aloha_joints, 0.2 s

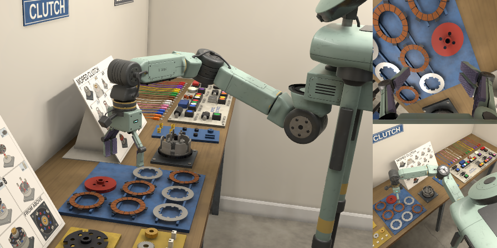R joints 4 110 -89 85 -69 93 5, 642 362 907, -2 0 -100, 98 -22 -2, 106. Torso joints 581. Base. Camera -13 1371 1426, 40 -86 -32, -89 -44 6
[0.069, 1.928, -1.557, 1.490, -1.196, 1.618, 0.081, 0.88, 0.581, 0.000, 0.000, 0.000]

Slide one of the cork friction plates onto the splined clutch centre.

[-0.082, 1.904, -1.604, 1.332, -1.227, 1.617, 0.067, 0.88, 0.581, 0.000, 0.000, 0.000]
